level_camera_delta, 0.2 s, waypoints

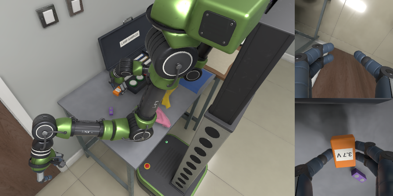R -131 897 792, 0 100 0, 84 0 -54, 34, tips 0 -26 145, 12 26 146, -12 26 146. L -332 801 267, 1 100 0, -32 0 -95, 37, tips 0 28 146, 12 -26 147, -12 -26 147. Base. Camera 1761, 4 77 63, 100 -5 0

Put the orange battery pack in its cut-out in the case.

R523472527500523500485t500518494i500484495m500486495 L500500500500500500501t500501500i500501500m500501500 B500500500
